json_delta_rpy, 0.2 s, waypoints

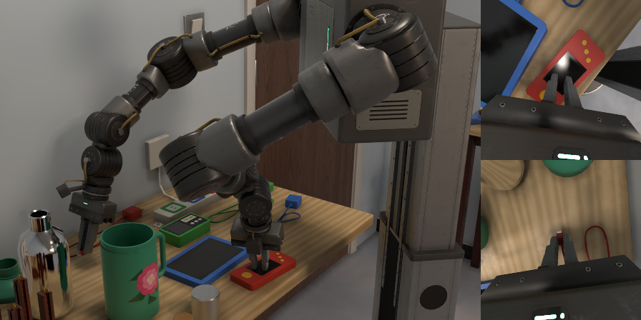R 636 -163 47, 24 24 -94, 71 -70 1, 12. L 234 -58 32, -11 -29 -95, -93 37 0, 14. Base. Camera 445 1264 811, -12 -92 -36, -99 13 0

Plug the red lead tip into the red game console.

{"right": {"position": {"x": -39.6, "y": 1.0, "z": 20.6}, "rotation": {"roll": 0.2, "pitch": 0.2, "yaw": 0.1}, "grip": 0.00}, "left": {"position": {"x": 0.0, "y": -0.1, "z": -9.0}, "rotation": {"roll": 0.2, "pitch": 0.0, "yaw": 0.0}}, "base": {"forward": 0.2, "left": 0.0, "turn_left": 0.0}}
